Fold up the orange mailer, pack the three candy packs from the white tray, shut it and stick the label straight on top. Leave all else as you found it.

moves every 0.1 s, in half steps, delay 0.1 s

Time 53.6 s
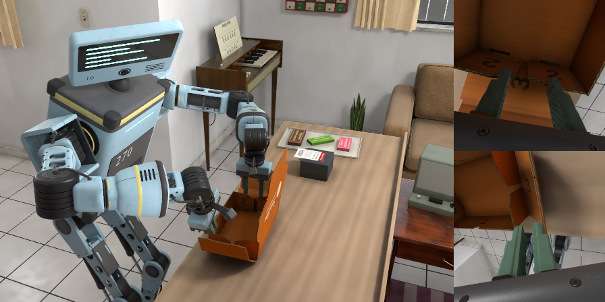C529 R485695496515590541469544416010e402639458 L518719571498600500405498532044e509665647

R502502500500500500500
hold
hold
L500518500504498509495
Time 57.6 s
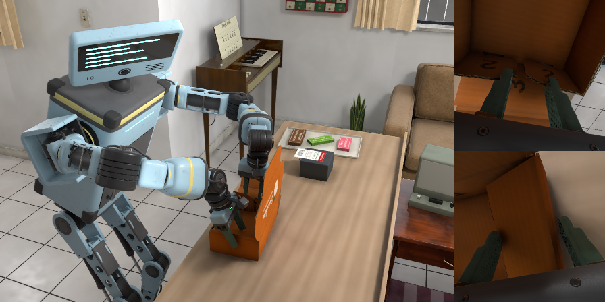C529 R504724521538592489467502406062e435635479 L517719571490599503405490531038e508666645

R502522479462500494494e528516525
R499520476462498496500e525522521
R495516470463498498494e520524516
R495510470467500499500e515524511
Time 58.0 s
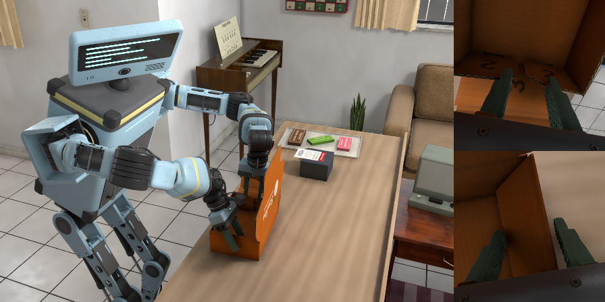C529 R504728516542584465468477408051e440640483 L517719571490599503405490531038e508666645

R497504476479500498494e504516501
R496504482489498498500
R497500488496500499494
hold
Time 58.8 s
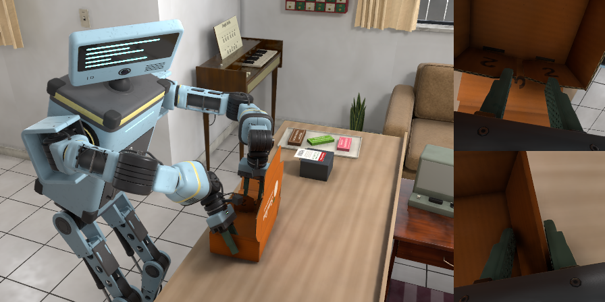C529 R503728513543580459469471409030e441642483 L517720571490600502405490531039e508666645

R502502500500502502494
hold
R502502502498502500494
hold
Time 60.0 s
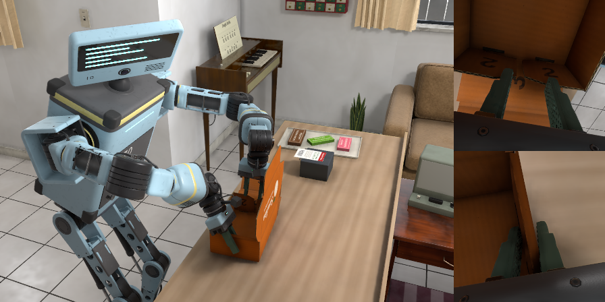C529 R503728513546583468469481407018e437643479 L517720571490599503405490531038e508666645

hold
R502504502498502498494
hold
R502504500494504501495
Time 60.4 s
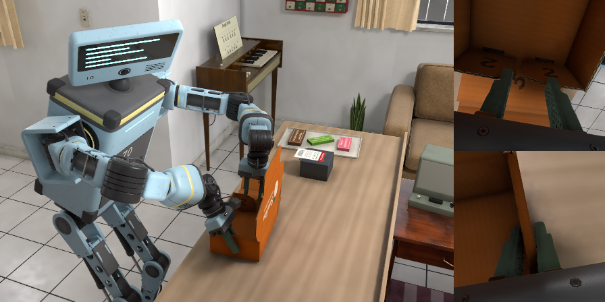C529 R503728513547584472469486406015e435643477 L517720571490599503405490531038e508666645

R502504500492504502504
hold
R502506500492504502509
R502512502
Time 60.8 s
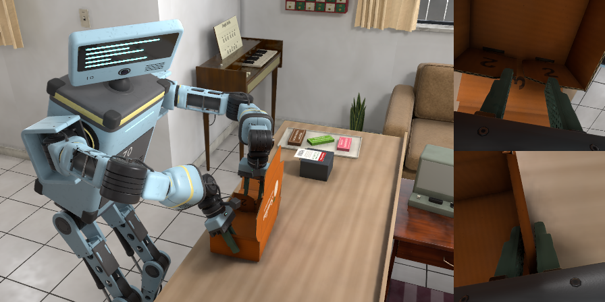C529 R503728513547584471468486406015e435643477 L517720571490599503405490531038e508666645

R504518501
R504524501494502501509
R504530501
R506538501e515518513
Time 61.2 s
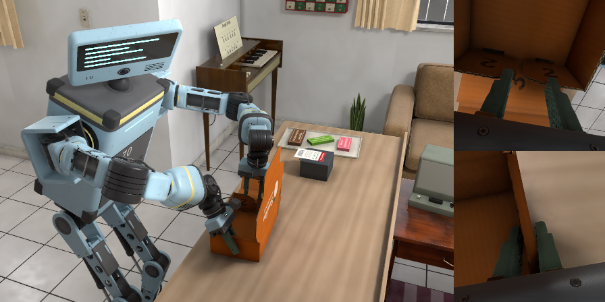C529 R503729513546583470468484407017e436644478 L517720571491600503405490531038e508666645

R508546498498500500509e518522515
R508554498
R507554496496504501509
R507554494
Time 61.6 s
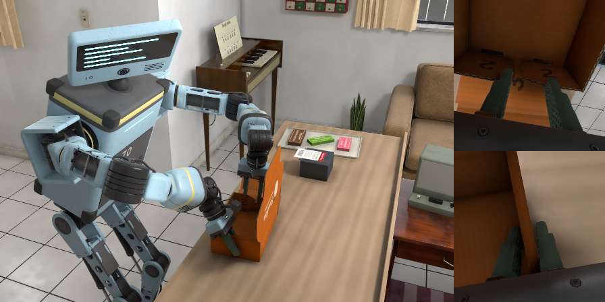C529 R504731513547583471469485406019e437645478 L517720571490600503405490531038e508666645

R507552494
R509552496496502499509 L504514499
R507550496 L504512499500500502516
R507536496 L509506496499502496500e500492502
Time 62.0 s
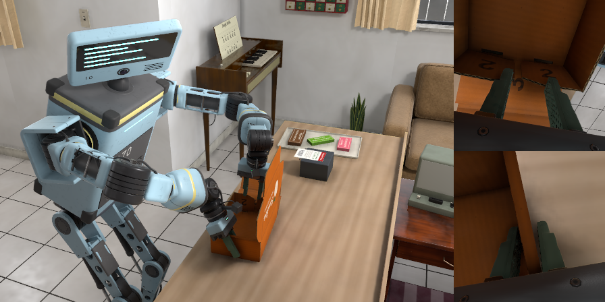C529 R504732513545584471468484406020e437645479 L517719572491600502405490531050e508666645

R504526499 L513498495497504488515
R502514500 L517474504495504487500
R500506500 L515448519496500491497
R500504500 L507436533496484499500
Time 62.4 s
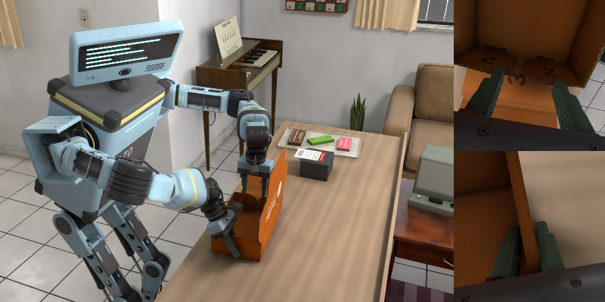C529 R504732513545584470468484407019e438645479 L519713573498600500405498533053e509662649

L503442540493468508497
L504458538493454514500
L505476532494444518497
L504486528492438520500e497500542
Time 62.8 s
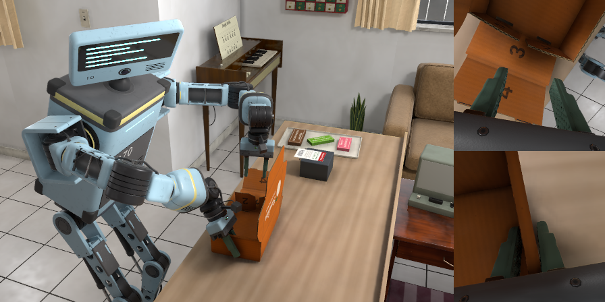C529 R504732513546583469468484407019e437645479 L520703581491599493400491500047e509660659

L506488525492436520497e494500548
L508488525492436520500
L508490525490436521497
L508490525490436521500
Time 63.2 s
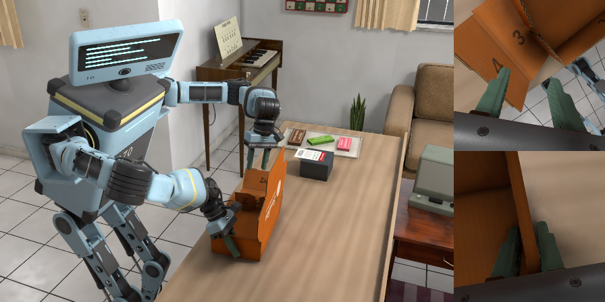C529 R504732513546583469467484407019e437645479 L521700587483596480415475454041e508661670

L508488525490436521497
L510486525492436518500
L510488525492438518497e483498553
L509490521492446518500
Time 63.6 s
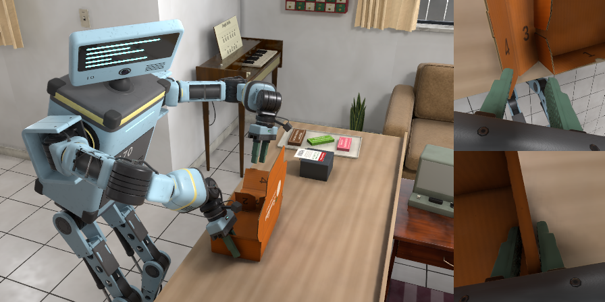C529 R504732513546583469468484407019e437645479 L523697593483592464450461423035e504661682

L508492517495456513497
R500506500 L504496507497474507500
L500500502498492502497
hold
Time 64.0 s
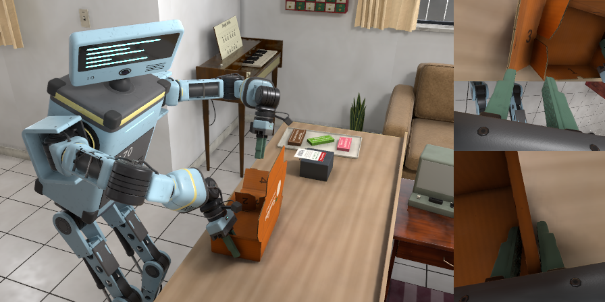C529 R504732513546583469467484407019e437645479 L524695595486590458471456415029e502661687

L502502500500502500497
hold
L500502500500500500497
hold
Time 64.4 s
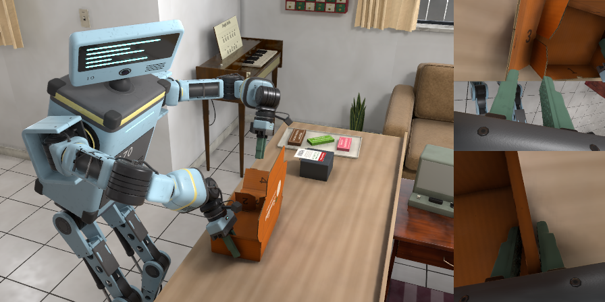C529 R504732513546583469467484407019e437645479 L524695595485590458470456416023e502662687

L500502500500500500497
hold
L500502500500500500497
hold
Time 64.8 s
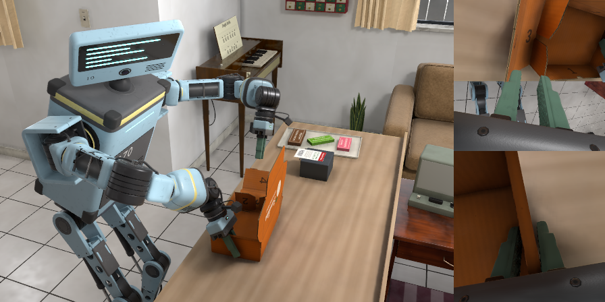C529 R504732513546583469467484407019e437645479 L524696595486590458470456416017e502662687

L505506505498500502494
L516518517489500505500
L525534531479498507496
L533548540468498511500
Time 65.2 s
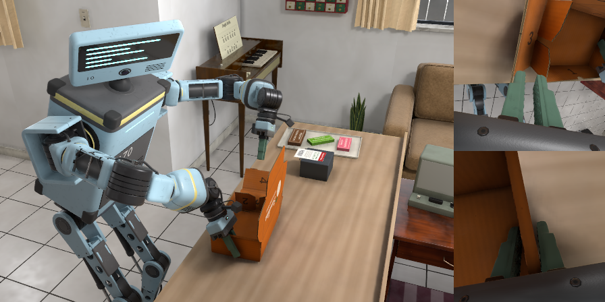C529 R504732513546584469467484407019e437645479 L527700599483585451472448419005e499665692

L534558533462500513497
L523566509460500513500
L508566482466498512500
L496558462479498507500e497538486
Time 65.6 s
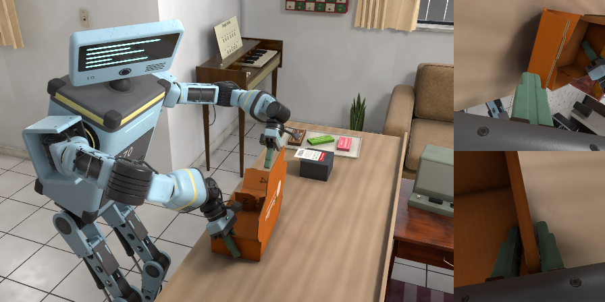C529 R504732514546584469468484407019e437645478 L532715600476565428479424438000e494676697

L488546454488500503500e505526476
L484538456
L486526464498500500507
L489510470
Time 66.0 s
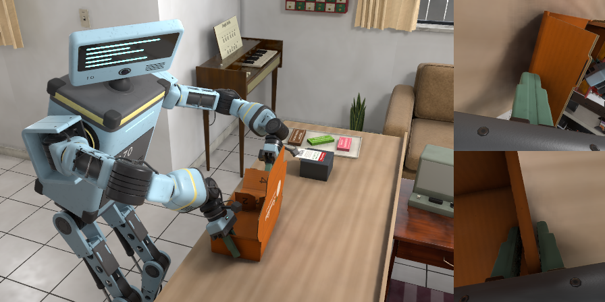C529 R504732514546583469467484407019e437645479 L529722592475562426480421442000e494681692

L491492469500500500515
L488484464
L487484460502500500522
L487484458504500499500
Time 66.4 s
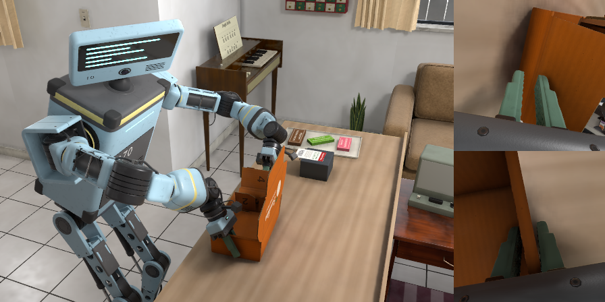C529 R504732514546583469467484407019e437645479 L526719584475562426480422441029e497681688

L487486458508500498525
L487488460511500495500
L487488458515498493513
L487490458514496491500e521476467
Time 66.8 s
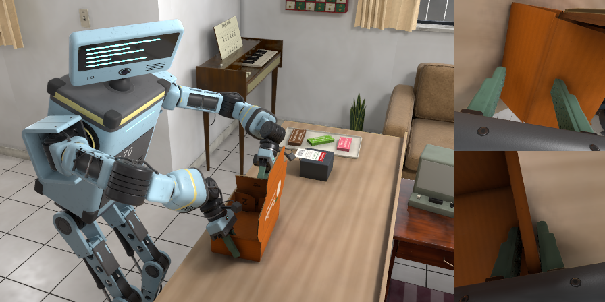C529 R504732514546583469467484407019e437645479 L523716574479570432477429434064e501678681

L488494457512494489509e520476469
L490496457513492487500
L491500461517490484500
L496508472522492479500
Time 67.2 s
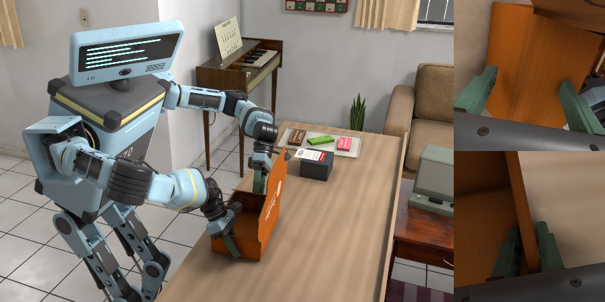C529 R504732513546584469467484407019e437645478 L521715566489578438475438426073e505673673

L500516482527492475503
L501518487529490475500
L502518491531492475497
L505520493531494473500
